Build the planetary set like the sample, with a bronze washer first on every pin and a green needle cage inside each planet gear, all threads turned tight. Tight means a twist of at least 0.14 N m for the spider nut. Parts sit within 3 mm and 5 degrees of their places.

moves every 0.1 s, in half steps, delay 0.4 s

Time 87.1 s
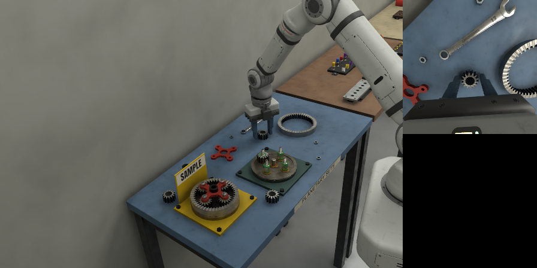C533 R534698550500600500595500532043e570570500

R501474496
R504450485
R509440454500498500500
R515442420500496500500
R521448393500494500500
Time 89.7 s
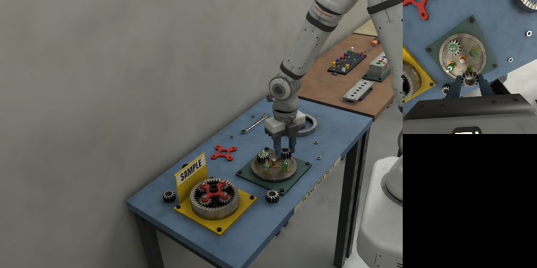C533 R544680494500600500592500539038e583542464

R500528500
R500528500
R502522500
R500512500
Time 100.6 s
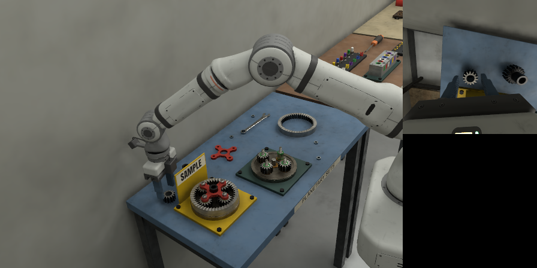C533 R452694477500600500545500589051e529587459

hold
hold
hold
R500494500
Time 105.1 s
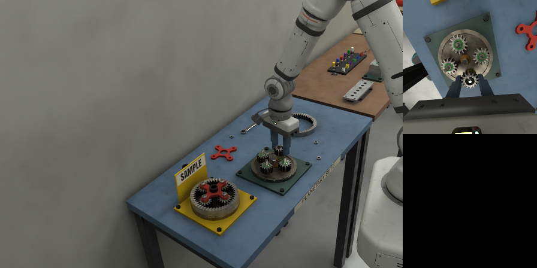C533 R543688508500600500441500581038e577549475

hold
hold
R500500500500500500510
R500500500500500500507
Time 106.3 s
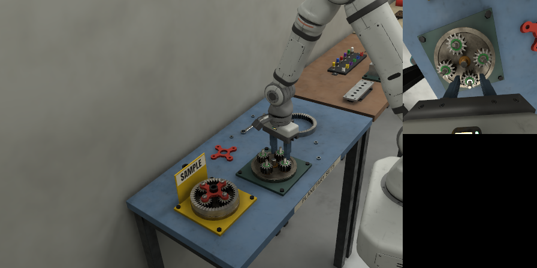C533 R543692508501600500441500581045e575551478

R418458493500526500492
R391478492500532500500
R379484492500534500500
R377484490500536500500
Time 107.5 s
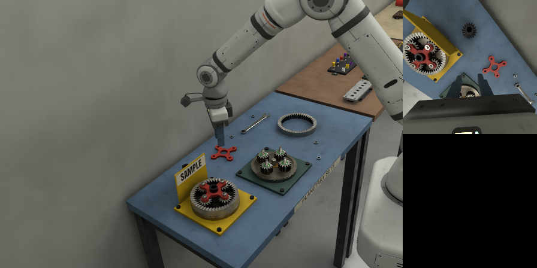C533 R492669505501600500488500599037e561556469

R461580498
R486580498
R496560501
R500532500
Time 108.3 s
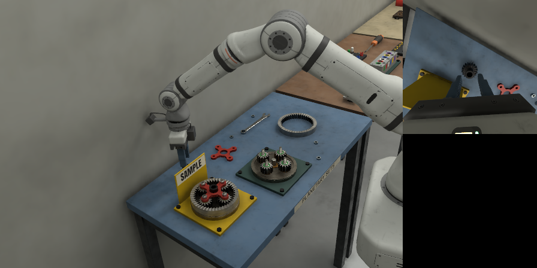C533 R466686503500600500514500599037e539578471

R500528498500536500500
R498534498500530500500
R498528498500512500482
R500514500
hold
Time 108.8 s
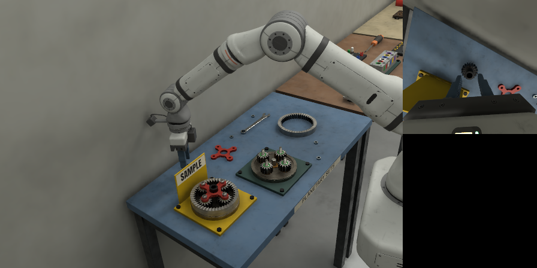C533 R466687503500600500519500598037e539579471

hold
R502500500
hold
R502496500
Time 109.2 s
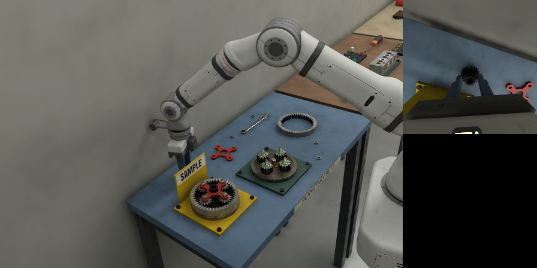C533 R466693502500600500532500595033e537582472

R500476500
R500448500
R500412500
R502386500
R504376499
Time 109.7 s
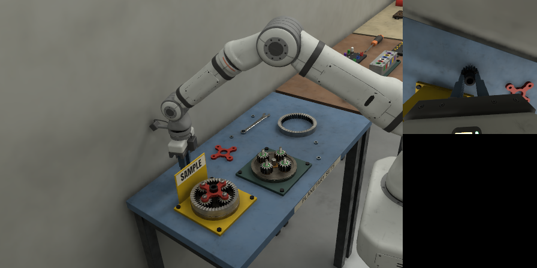C533 R466692502500600500532500595025e537581472

R514382500
R540412499500498500500
R571446498500496500500
R601482497500496500500
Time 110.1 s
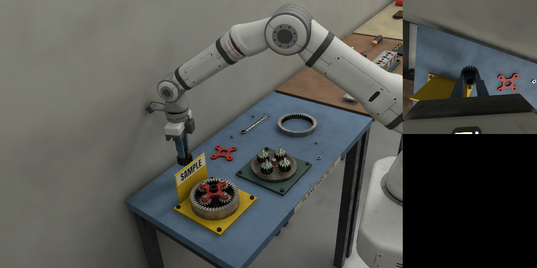C533 R466674502500600500532500595025e542574470

R617506497500496498500
R625520495500494498500
R625522495500494498500
R625520495500494500500
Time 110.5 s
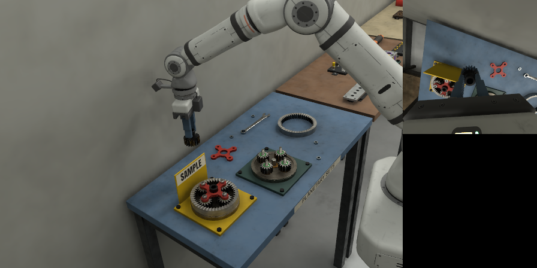C533 R479658502499600500530500596025e556559466

R625520497500494500500
R625520497
R621522496500496498500
R601522495500494498500
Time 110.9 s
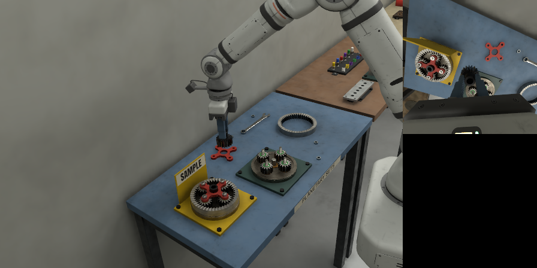C533 R502663501500600500526500597025e566550465

R575526498
R542528499
R520528499
R506518499
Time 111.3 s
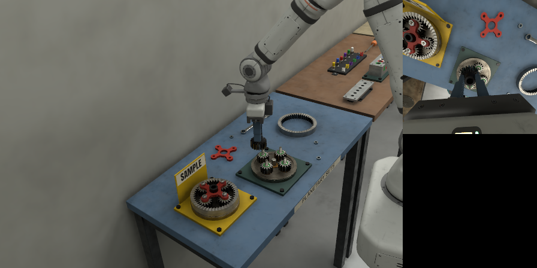C533 R527667501500600500523500597025e580543463

R502506500
hold
hold
R500500502
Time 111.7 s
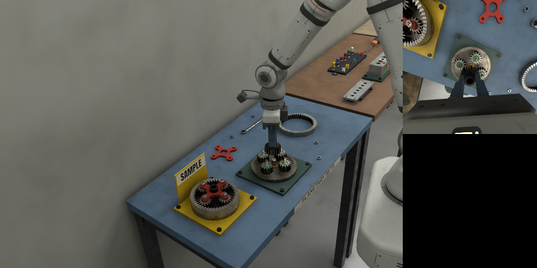C533 R535673500500600500521500598025e582542464

R503504506
R503516504
R502528502
R500530500
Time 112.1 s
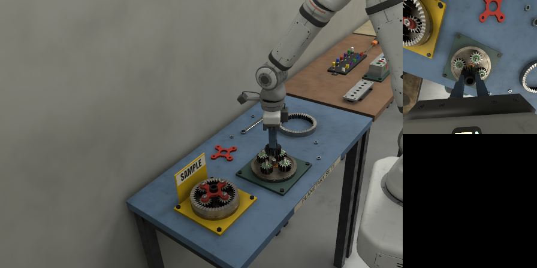C533 R536674500500600500521500598025e582543464

R500524500
R502522500
R502524500
R500524500
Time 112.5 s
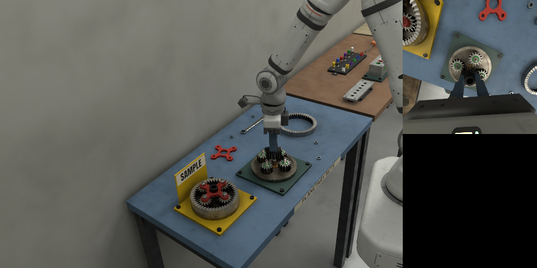C533 R536678501500600500521500598025e580544466

R500522500
R500512500
hold
hold
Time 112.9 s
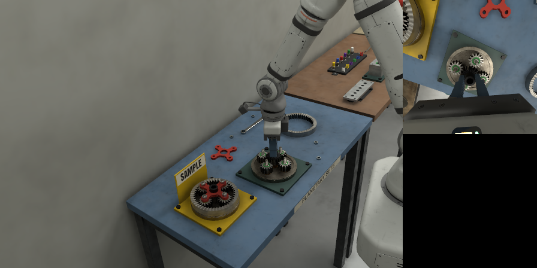C533 R536684501500600500521500598025e577547469

R500500500500500500510
R500500500500500500507
hold
hold
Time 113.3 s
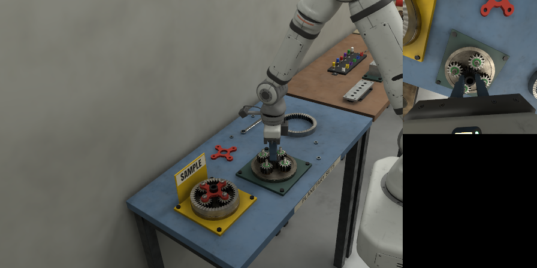C533 R536686501500600500521500598025e574548471

R502494500
R502476500
R503456504
R512454520
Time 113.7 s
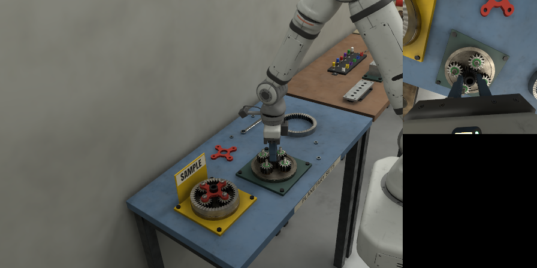C533 R536686501500600500521500598032e574548471

R521466543500500500540
R537488575498502500540
R547508598500502500540
R555520608500502500540
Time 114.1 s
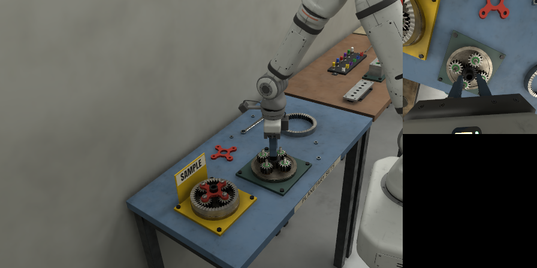C533 R536680502500600500521500598032e577546468

R555520610500502500533
R557520612
R558520614
R557520612
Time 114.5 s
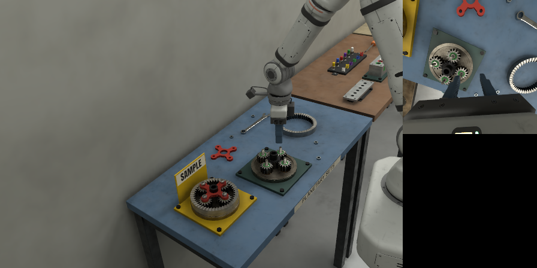C533 R546679521500600500522500597056e583547477

R557520610502502500500
R552522603
R545526588
R528532558
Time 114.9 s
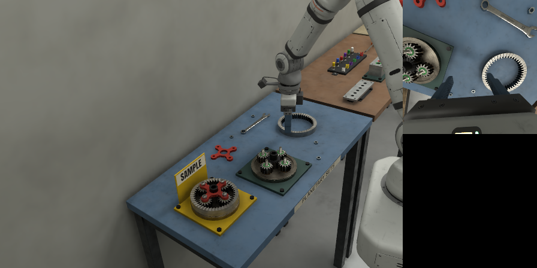C533 R556683541500600499523501597080e586552488

R513534528
R503524508
hold
hold
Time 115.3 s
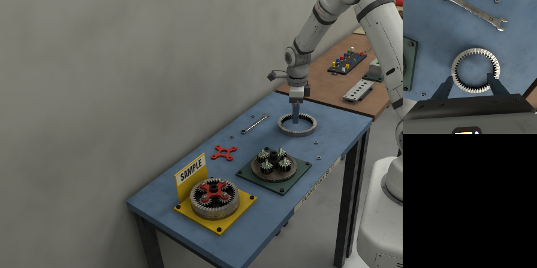C533 R567688561500600500524500597080e590560501

hold
R500516500
R500530500
R500534500
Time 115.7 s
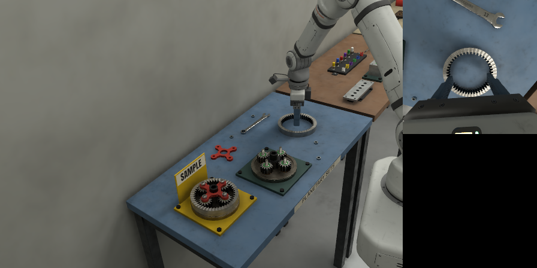C533 R568692563500600500524500597080e590564505

R498524500500500500517
R500514498
hold
hold
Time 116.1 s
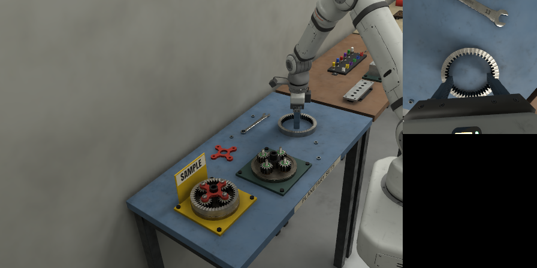C533 R568696563500600500524500597080e590565507

R500500500
hold
R500498500
R499480496
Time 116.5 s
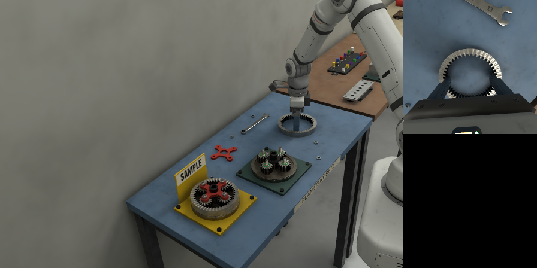C533 R568699563500600500524500597091e589567508

R494460487500498500500
R479448459500494500500
R463450427500488500500
R452450407500484500500
R448446397500484500500
R447446391500484500500
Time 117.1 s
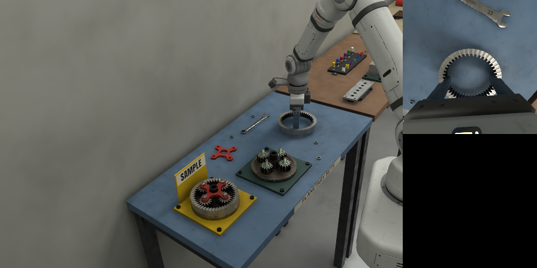C533 R567694561500600500523500597091e589565506

R447446391500482500500
R447446391500482500500
R447446391500482500500
R448448393498482500500
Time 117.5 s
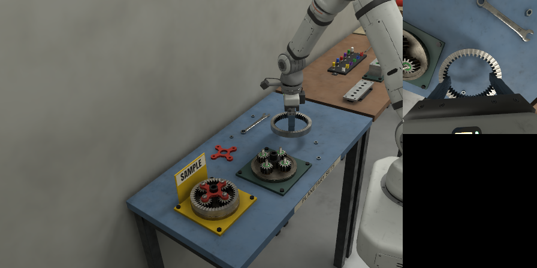C533 R557684542500600500513500599091e586555492

R449454399498484500500
R458476418500486500500
R469502436500488500500
R482524463
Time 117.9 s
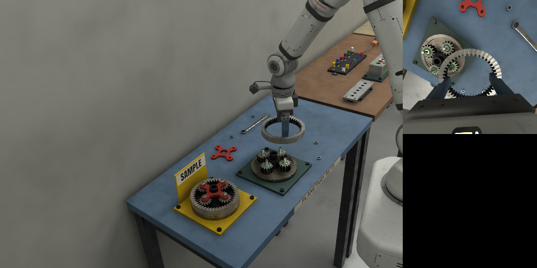C533 R545674519500600501500499600091e585546475

R490534479
R496536490
R497530496
R500518500
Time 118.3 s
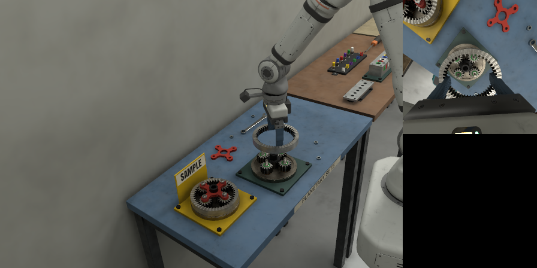C533 R537672503500600500490500600091e584542465

hold
hold
hold
hold
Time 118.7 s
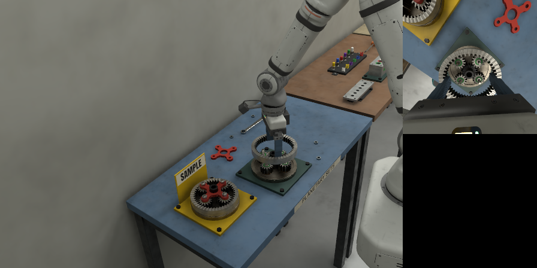C533 R536679502500600500490500600091e579545467

R497496496
R495500495
R497514494
R500528498
R500528500
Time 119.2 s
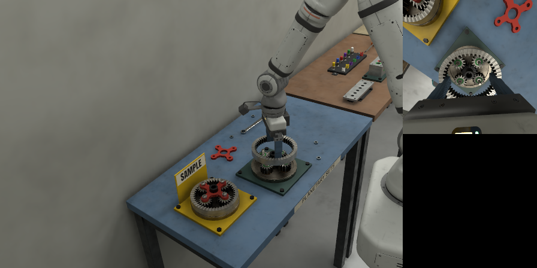C533 R536680502500600500490500600091e579545468

R500524500
R502520500
R502524500
R500522500
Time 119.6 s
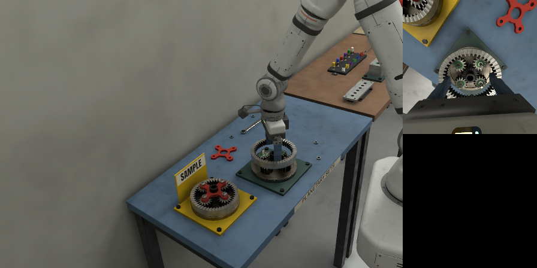C533 R536685501500600500490500600091e575548470

R502518498
R502508500
R502500500
hold
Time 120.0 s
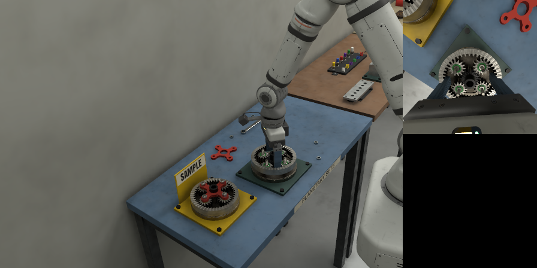C533 R536689501500600500490500600091e572550472

hold
R500500500500500500494
hold
hold
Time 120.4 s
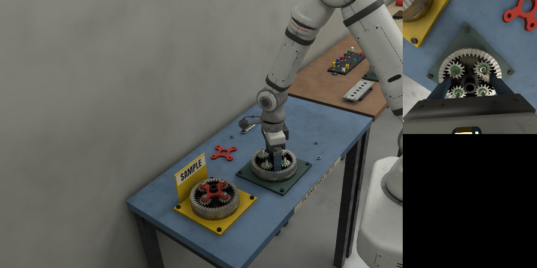C533 R536692501500600500490500600091e571551474

hold
hold
hold
R500486500
R500464500
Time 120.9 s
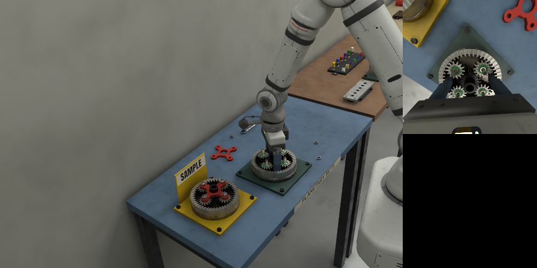C533 R536692501500600500490500600085e571551474

R498440500
R493428505
R477442518500506500500
R451476537500514500500
R428508555500524500467
R412528567500528500500
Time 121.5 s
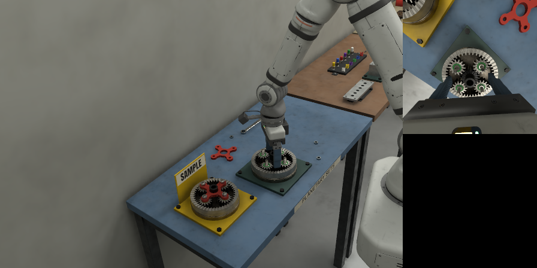C533 R536686501500600500490500600085e575548470

R405534573500530500500
R403536575500530500500
R405536573500530500500
R414536567502528500500
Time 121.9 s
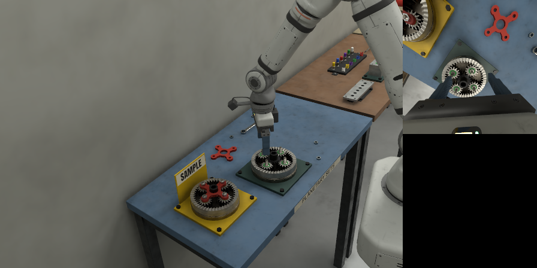C533 R527679508500600500500500600085e574549471

R434538552502522502500
R462540529500512502500
R486532511500504502500
R496516503
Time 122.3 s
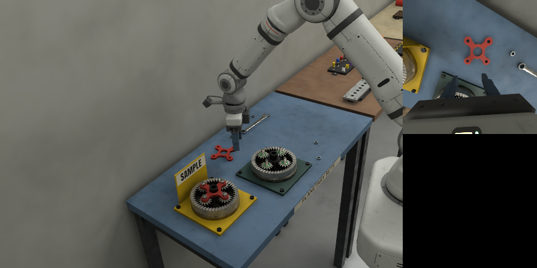C533 R507686523501600499521501598052e560563482

hold
hold
hold
R500514500
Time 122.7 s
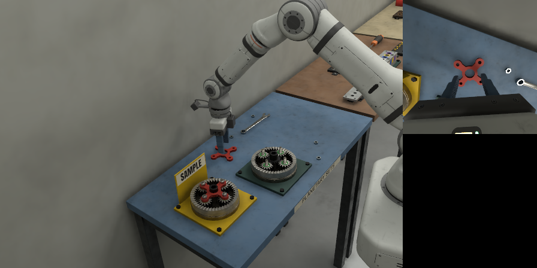C533 R498694530501600499531500595052e553574488

R500526500500498500500
R500530500
R498520500500498500486
R500510498
hold
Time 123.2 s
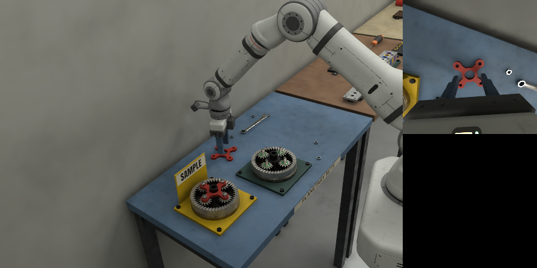C533 R498695530500600500531500595052e552574488

R500500500
R500496500
R502478500
R507456495
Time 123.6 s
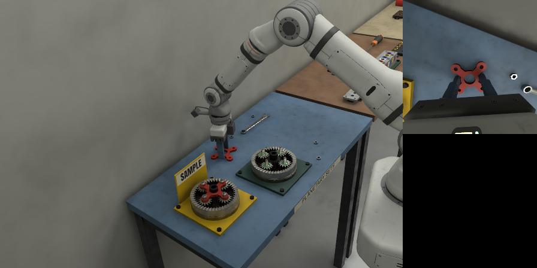C533 R497700530500600500530500595043e551577489

R527438479500492500500
R548434461500486500500
R566434444500480500500
R577438436500478500500
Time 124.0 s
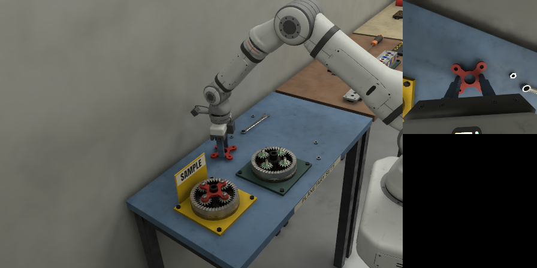C533 R498698530500600500530500595042e551576489

R582442432500476500500
R582444432500476500500
R580448434500476498500
R575458439498476498500
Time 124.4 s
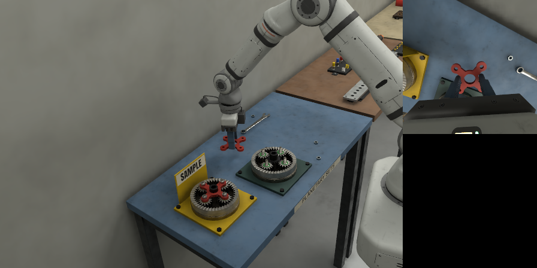C533 R508685521500600500519500598042e560563482

R561482451498480498500
R543506466500486498500
R525526480500492500500
R512534488
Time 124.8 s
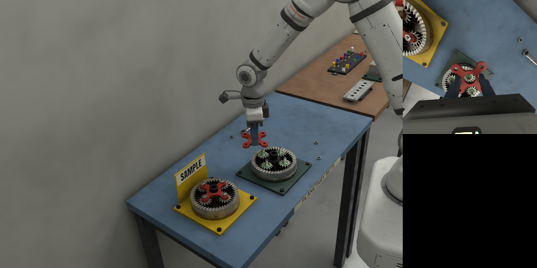C533 R524674508500600501502499600042e574548470

R507536495
R502532500
R500520500
hold
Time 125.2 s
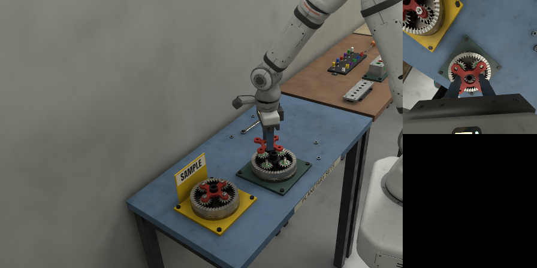C533 R533677501500600500493500600042e579545466

hold
hold
R506498501
R512500500
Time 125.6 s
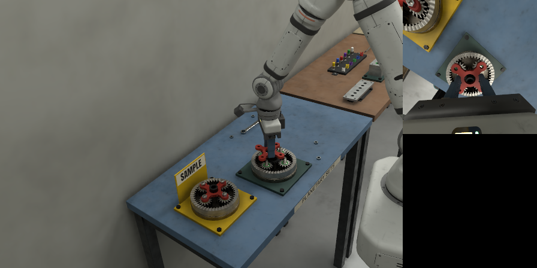C533 R533681501500600500493500600042e576547468

R516500501
R514500502
R508504501
R504510499
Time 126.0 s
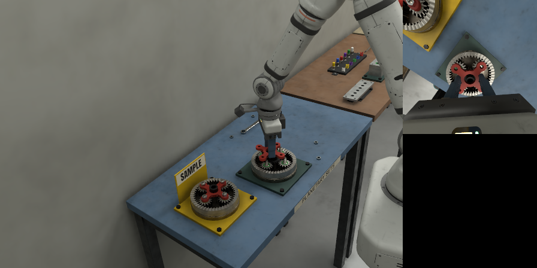C533 R534681501500600500493500600042e576546468

R502516500
R500520500
R500520500
R500516500
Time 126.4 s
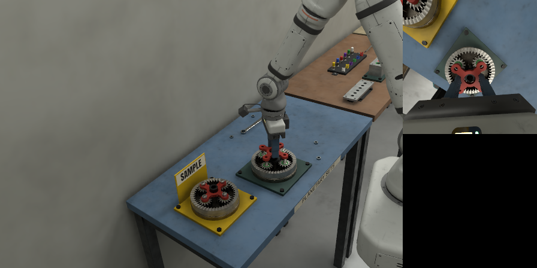C533 R536682501500600500493500600042e577546468

hold
hold
hold
R500500500500500500510
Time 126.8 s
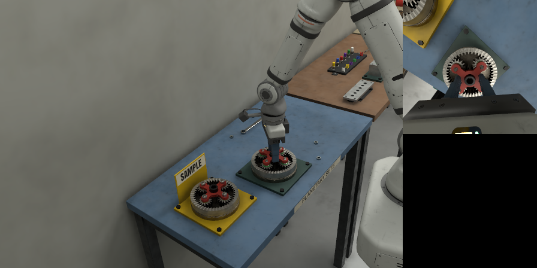C533 R536686501500600500493500600042e575548471

R500500500500500500507
hold
hold
R500486500
R502464500
